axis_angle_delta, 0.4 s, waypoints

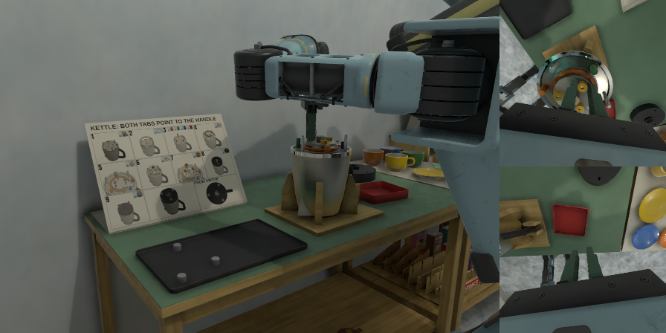R 393 -329 297, -1 0 -100, 1 -100 0, 16. L 480 11 228, -2 0 -100, 68 -73 -1, 21. Base. Camera -159 874 395, 69 -68 -23, -70 -71 0

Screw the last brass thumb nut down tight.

right position: 0.0 0.0 0.0
left position: 0.0 0.1 -0.1; rotation: -0.02 0.02 -1.00 1.9; gripper: 1.4
